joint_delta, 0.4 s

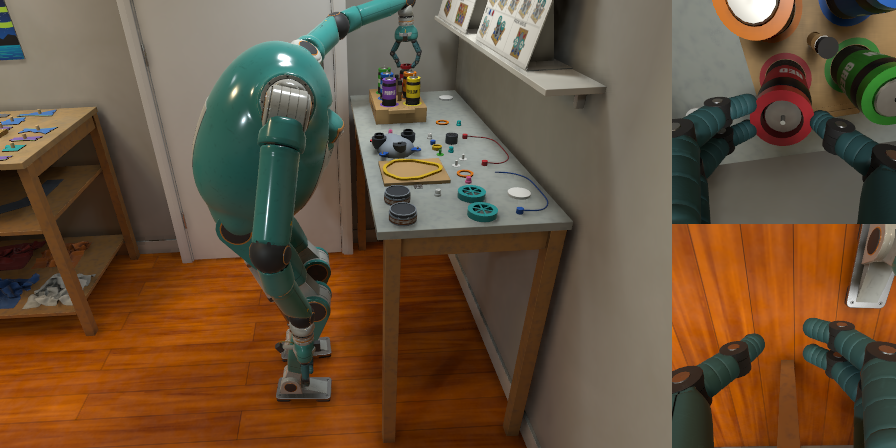R joints 8 35 -61 65 4 -28 -25, 41 -310 314, -1 -1 -100, -1 100 -1, 30, tips 0 -24 145, 12 23 147, -12 23 147. L joints 82 95 -47 54 92 -100 -33, 475 652 991, 3 2 -100, -97 26 -3, 40, tips 0 29 145, 12 -28 146, -12 -29 146. Torso joints 412. Base. Camera 140 -1322 1435, 1 86 -51, 100 -4 -4

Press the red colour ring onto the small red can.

R500500500500500500500499t500500500i500500500m500500500 L495499500499502505499485t500470488i500524492m500525492 B500500500
